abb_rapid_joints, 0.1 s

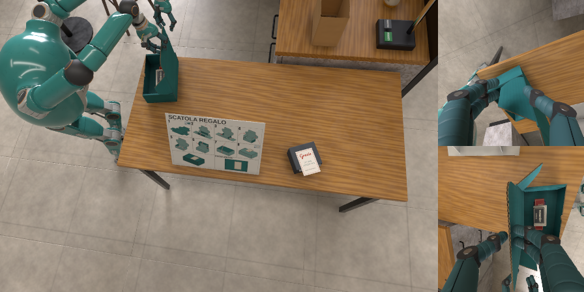R joints 139 36 -97 64 -68 86 59, 594 -22 307, 25 -4 -97, -96 9 -25, 7, tips 0 -14 145, 12 11 147, -12 11 147. L joints 114 52 -79 57 -67 96 -7, 604 183 213, -10 -19 -98, 78 -62 4, 38, tips 0 28 146, 12 -27 146, -12 -27 147. Torso joints 437. Base. Camera 848 -891 1364, -4 34 -94, 99 -11 -8
T_ROB_R: MoveAbsJ [138.7,36.1,-96.6,63.8,-68.3,86.3,59.2], vmax, fine, tool0;
T_ROB_R: g_MoveTo 7.4;
T_ROB_R: Set_thumb [0.0,-13.8,145.2];
T_ROB_R: Set_index [11.5,10.8,146.8];
T_ROB_R: Set_middle [-11.5,10.7,146.8];
T_ROB_L: MoveAbsJ [113.9,51.9,-78.7,56.8,-66.9,96.2,-6.9], vmax, fine, tool0;
T_ROB_L: g_MoveTo 38.2;
T_ROB_L: Set_thumb [0.0,28.4,145.6];
T_ROB_L: Set_index [11.5,-27.2,146.4];
T_ROB_L: Set_middle [-11.5,-26.5,146.8];
Set_torso [437.0];
Set_base [0.0,0.0,0.0];

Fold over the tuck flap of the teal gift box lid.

T_ROB_R: g_MoveTo 0.0;
T_ROB_R: Set_thumb [0.0,-9.8,145.2];
T_ROB_R: Set_index [11.5,5.3,146.8];
T_ROB_R: Set_middle [-11.5,5.2,146.8];
T_ROB_L: g_MoveTo 38.4;
T_ROB_L: Set_thumb [0.0,28.6,145.6];
T_ROB_L: Set_index [11.5,-26.5,146.5];
T_ROB_L: Set_middle [-11.5,-26.9,146.9];
Set_base [-0.1,-0.1,0.0];
